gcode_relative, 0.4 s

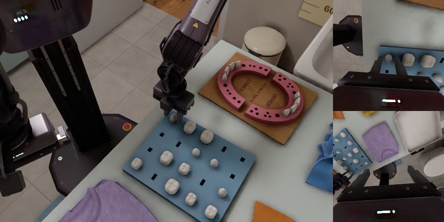R 487 -133 332, 1 1 -100, 1 -100 -1, 110. L 335 224 49, 0 0 -100, 90 44 0, 36. Base. Camera 788 -42 831, -50 27 -82, 49 87 -1

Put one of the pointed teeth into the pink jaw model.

T2 G91 G1 X0.7 Y0.2 Z-8.3
